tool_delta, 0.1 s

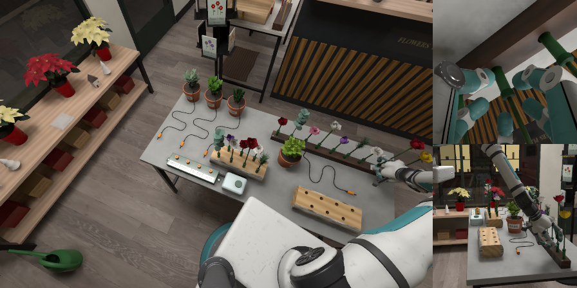R 822 903 353, 23 81 54, 31 -59 74, 43, tips 0 -31 147, 25 -8 147, 17 23 147, -17 23 147, -25 -8 147. Base. Camera 994, 0 88 47, 100 0 0

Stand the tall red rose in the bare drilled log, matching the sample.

R500508516500500500501t500500500i500500500m500500500r500500500l500500500
